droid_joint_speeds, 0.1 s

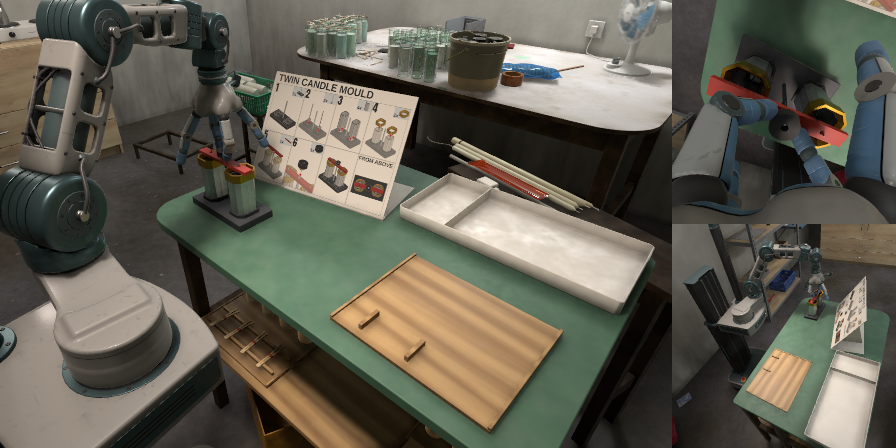R joints -78 63 27 80 0 73 131, 518 270 163, 0 0 -100, -45 -89 0, 28, tips 0 -23 157, 99 0 155, 0 25 157, -97 0 156. Torso joints 594. Base. Camera -123 -501 602, 68 48 -55, 58 -82 0

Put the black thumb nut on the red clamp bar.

[-0.03, 0.03, 0.00, -0.02, 0.04, 0.03, 1.93, 0.91, 0.000, 0.000, 0.000, 0.000, 0.000, 0.000, 0.000, 0.000, 0.000, 0.000, 0.000, 0.000, 0.000, 0.000, 0.000, 0.00]
